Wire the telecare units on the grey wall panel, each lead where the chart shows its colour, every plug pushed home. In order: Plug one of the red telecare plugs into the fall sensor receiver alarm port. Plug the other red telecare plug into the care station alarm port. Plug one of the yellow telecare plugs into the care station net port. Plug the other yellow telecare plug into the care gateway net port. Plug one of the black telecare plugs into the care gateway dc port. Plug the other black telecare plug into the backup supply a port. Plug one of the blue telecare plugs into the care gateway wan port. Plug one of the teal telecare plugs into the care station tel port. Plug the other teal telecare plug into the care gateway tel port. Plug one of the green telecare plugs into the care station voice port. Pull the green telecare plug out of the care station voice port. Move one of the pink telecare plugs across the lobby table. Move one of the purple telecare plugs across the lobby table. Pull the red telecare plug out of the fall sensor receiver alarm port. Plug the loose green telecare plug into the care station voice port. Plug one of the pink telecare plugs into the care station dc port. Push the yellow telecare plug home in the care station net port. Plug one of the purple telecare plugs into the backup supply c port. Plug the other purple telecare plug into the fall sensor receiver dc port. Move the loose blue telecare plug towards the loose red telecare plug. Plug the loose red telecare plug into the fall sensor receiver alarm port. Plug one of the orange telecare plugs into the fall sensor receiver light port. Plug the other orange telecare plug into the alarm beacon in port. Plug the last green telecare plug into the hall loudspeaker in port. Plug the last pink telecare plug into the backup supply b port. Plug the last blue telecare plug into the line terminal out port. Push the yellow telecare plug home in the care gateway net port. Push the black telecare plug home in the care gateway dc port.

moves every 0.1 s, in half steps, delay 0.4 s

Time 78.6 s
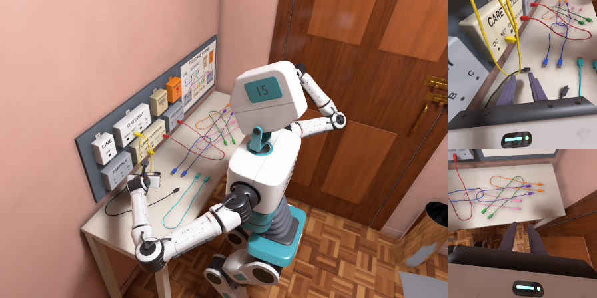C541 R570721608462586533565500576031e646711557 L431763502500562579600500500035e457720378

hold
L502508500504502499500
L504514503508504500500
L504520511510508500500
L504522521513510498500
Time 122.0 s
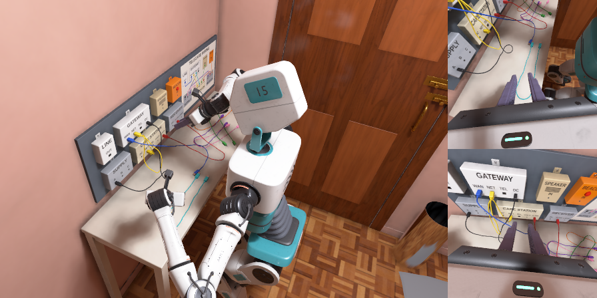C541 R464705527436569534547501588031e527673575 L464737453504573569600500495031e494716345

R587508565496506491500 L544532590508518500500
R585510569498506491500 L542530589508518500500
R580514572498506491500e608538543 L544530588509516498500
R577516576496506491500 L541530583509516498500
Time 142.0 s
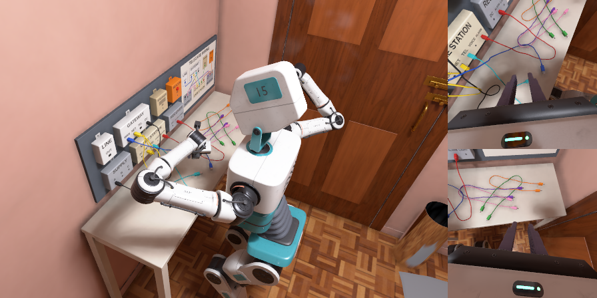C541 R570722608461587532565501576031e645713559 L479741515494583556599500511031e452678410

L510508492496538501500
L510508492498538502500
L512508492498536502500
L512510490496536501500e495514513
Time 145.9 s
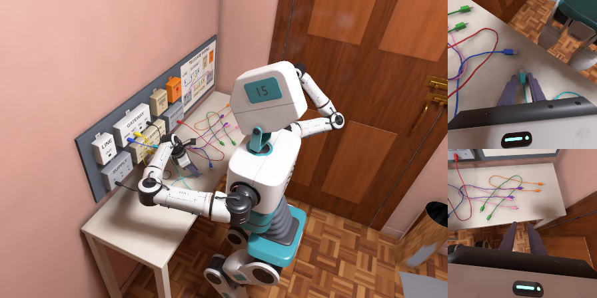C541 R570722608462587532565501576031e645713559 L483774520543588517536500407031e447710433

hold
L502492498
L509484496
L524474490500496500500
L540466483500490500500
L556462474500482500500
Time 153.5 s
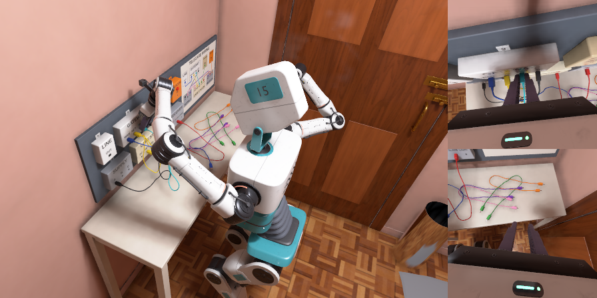C541 R570721608461587532565501576031e645713559 L423709522459590518541501591014e464662438

hold
hold
L502498500500500500517
L500500500
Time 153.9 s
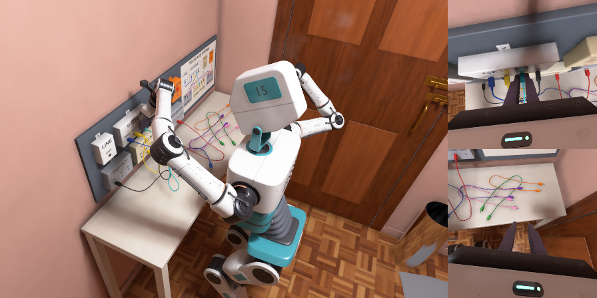C541 R570722608462587532565501576031e645713559 L423709522457588519541500591014e464662436

hold
hold
L500500500
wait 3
R496502499502494500500 L506488499
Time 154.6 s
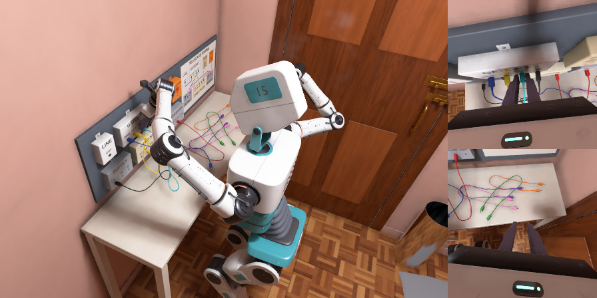C541 R570722608462587532565501576031e645713559 L423709522457588519541500591028e464662436

R490504498502488500500 L513474494
R483508495502480500500 L529460487500504500500e517476485
R475512491502472500500 L545454480500510500500
R471514490502466502500 L562462471502518502500
R469514490500462502500 L573476461502524502500
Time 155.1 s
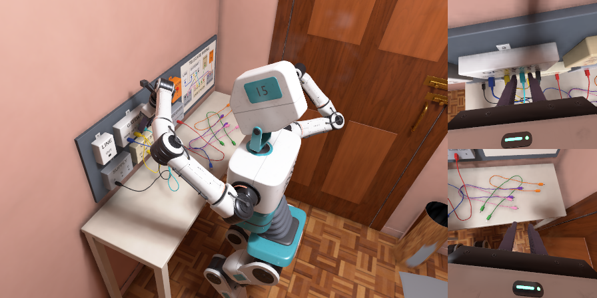C541 R570722608461586532563500578031e645713559 L424708522457588519541500591031e464661436

R469514490500462502500 L566490443502526502500
R469514490502464502500 L554500429502524502500
R470514488502464502500 L541508414502520500500
R470514488500464502500 L530512404500518500500
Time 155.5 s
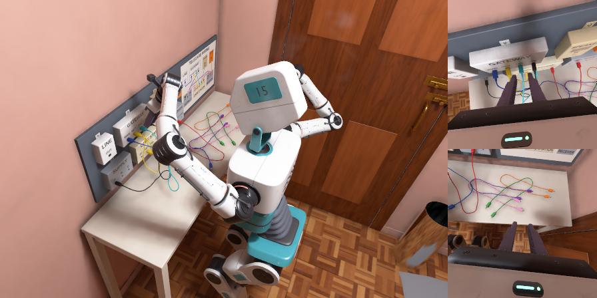C541 R565724606455586524546500589031e644716561 L433700518458588523548500588031e467656429

R471516490500464502500e483508525 L523514399500518500500
R471516490502464502500 L523514399500516500500
R471514490502464502500 L523514399500516500500e516546393
R471514490500464502500 L525514399500516500500
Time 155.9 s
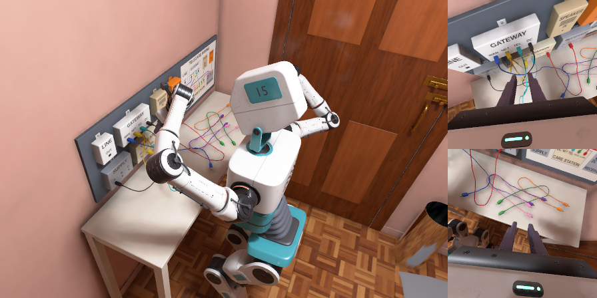C541 R557728604448585508516500599031e641717566 L446699500461586533564500577031e466658402

R473514491500464502500 L525514399500516500500
R473516491500464502500 L521516398500518500500
R472516489500464502500 L515518399500518500500
R471516490500464502500 L505520401500518500500
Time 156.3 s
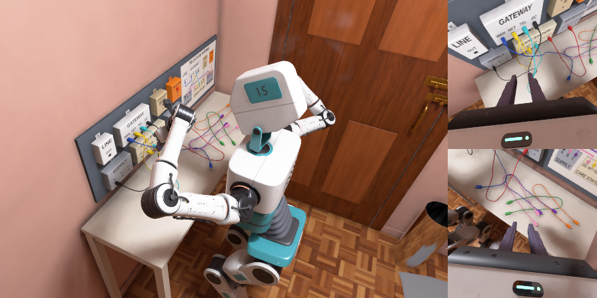C541 R550731602446584494487500599031e637718572 L452702478464585539574500568031e469669377

R473514491500464502500 L490524404500518500500
R473514491500464502500 L475528406500520500500
R473514491500464502500 L467530406500520500500
R473516491500464502500 L467532406500520500500
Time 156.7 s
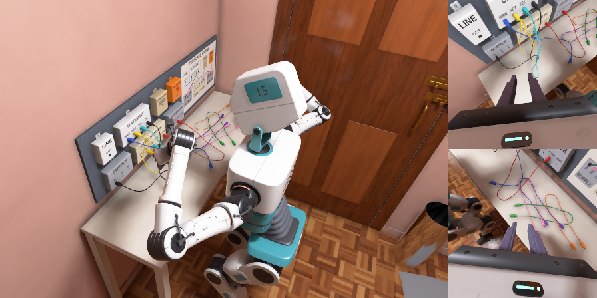C541 R544735599449583478460500592031e632716578 L456705456468583545582500557031e477688358

R473516491498464502500 L467532408502518500500
R473516491498464500500 L465532408502518500500e542558484
R473516491500464500500 L466530410500518500500e528544491
R473514491500464502500 L469528419500518500500
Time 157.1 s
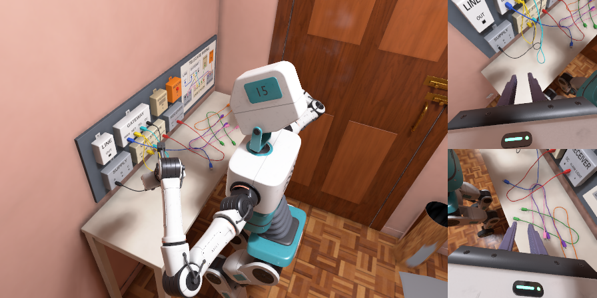C541 R538738597456582464436499577031e624713585 L450711435475583551590500544031e489707347

R475514493498464502500 L477522439500512500500
R475516493498464502500 L485514461500508502500
R473516493498464500500 L491506482
R473514493498464500500
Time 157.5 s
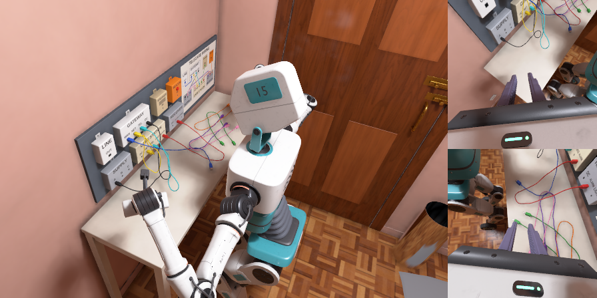C541 R532741595468581452417500556031e614710592 L443718415483581556595499530031e496717344

R475514493498464502500 L498500500
R475516493500464502500
R475516493500462500500
R473516493498462500500e433488512
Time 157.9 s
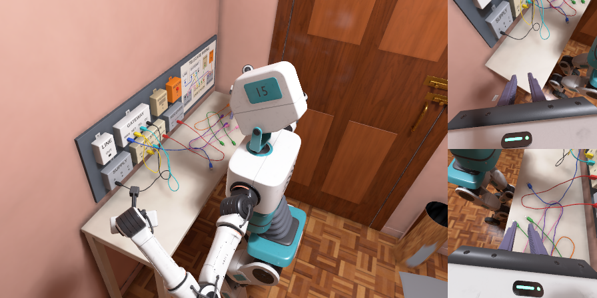C541 R527744594480580444406500534031e605708597 L441720408486581557597500525031e498718344

R473516493498464500500e433486510
R475514493498464500500
R475516493498464500500
R472514495500464500500
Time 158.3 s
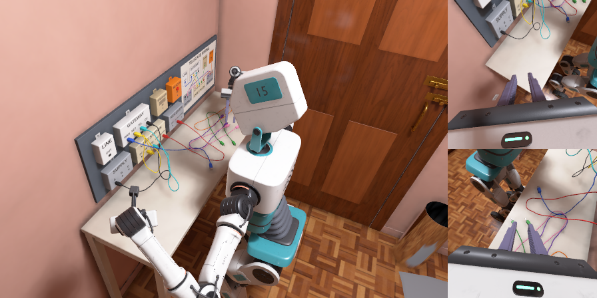C541 R521748592499579439400500501031e587706602 L440720408485581557597500525031e498718344

R472514495500464500500e432488495
R475516493498464500500e432478491
R475514493498466500500e433472487
R476512496500468500500e438470484
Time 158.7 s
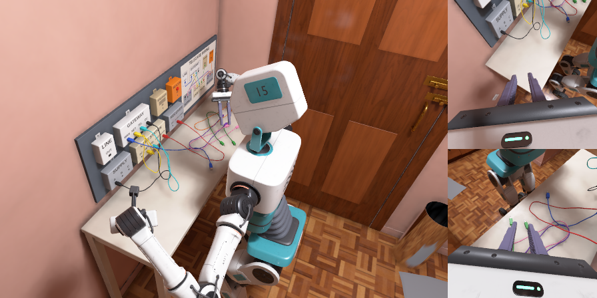C541 R515751591517578440404500474031e571705603 L440720408485581557597500525031e498718344

R482510499500476500500e454478485
R490506500500486500500e471488490
R496502499500494500500
hold
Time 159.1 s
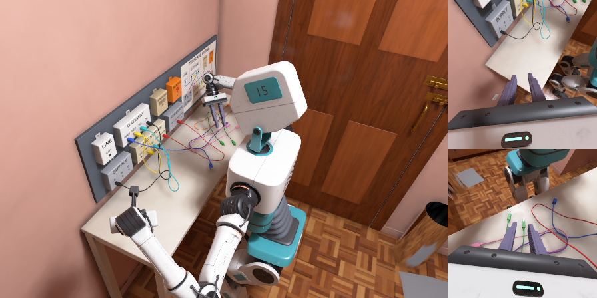C541 R509755589533577445414500449031e556699600 L440720408485581557597500525031e498718344

hold
hold
hold
hold
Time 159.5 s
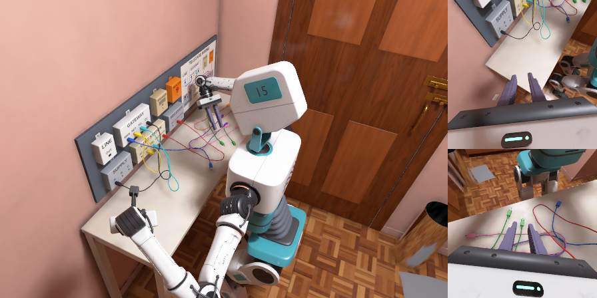C541 R507756589538577448420500440031e552697599 L440720408485581557597500525031e498718344

R500502500
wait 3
R509510487
R519522475
R524538468
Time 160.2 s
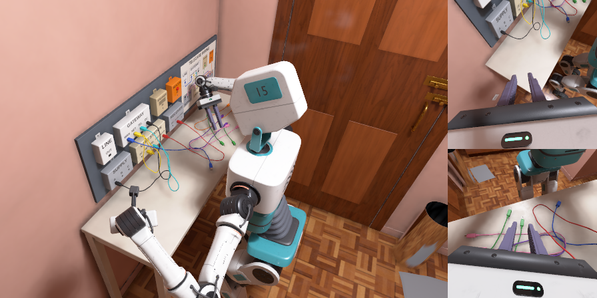C541 R507756589538577448420500441031e552698599 L440720408485581557597500525031e498718344

R523552466500500498500
R517558477
R508554489
R503540494
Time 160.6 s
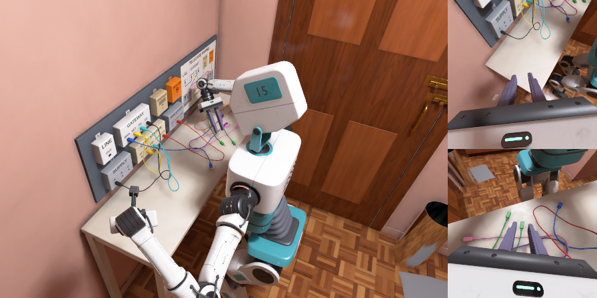C541 R510759585538577449420500440031e555698600 L440720408485581557597500525031e498718344

R500524498
hold
hold
R500500500500500502469
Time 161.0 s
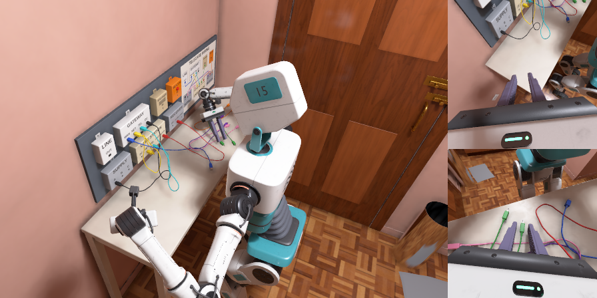C541 R513772581539576449420501440031e559703601 L440720408485581557597500525031e498718344

hold
R500500500500500500500
hold
hold
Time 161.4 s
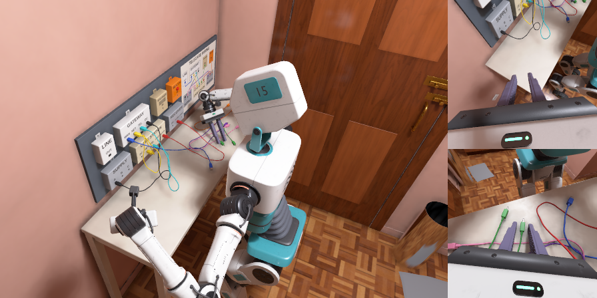C541 R513773581539577449420501440031e558704601 L440720408485581557597500525031e498718344

hold
hold
hold
R500488500
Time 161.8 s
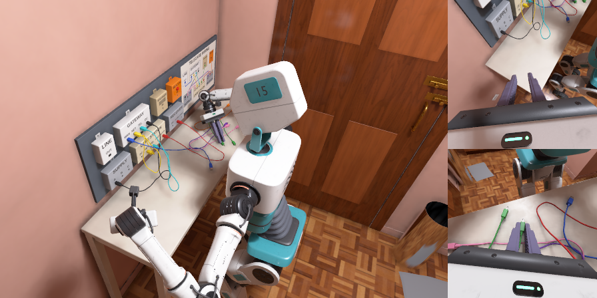C541 R513773581538577449420500440012e559704602 L440720408485581557597500525031e498718344

R500474500
R498458498500504500500e508478500
R495452493500510500500
R489458484500518500500
R482472476498526500500
R479482472498534500500
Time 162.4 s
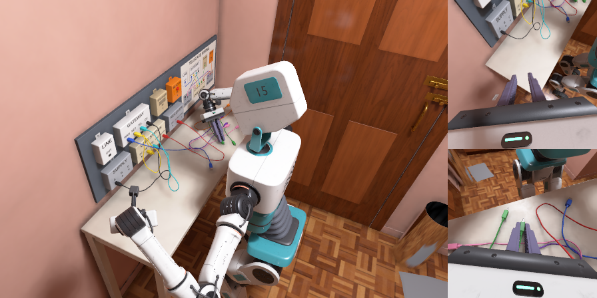C541 R513769581538577449419500441012e560701601 L440720408485581557597500525031e498718344

R477488469500538500500
R475490469500538500500
R475490469500538500500
R477490469500538500500
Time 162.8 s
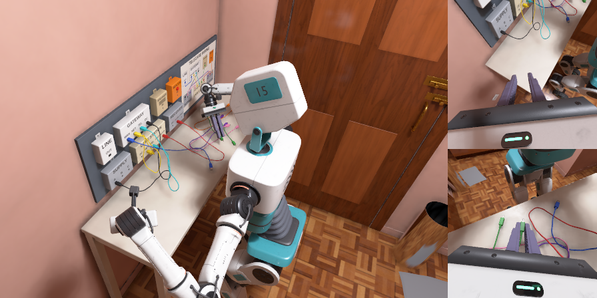C541 R510762577529577443411500455012e564700602 L440720408485581557597500525031e498718344

R477490471500538502500
R477490471498538502500
R475490471498538500500
R477490471500538500500e533498498
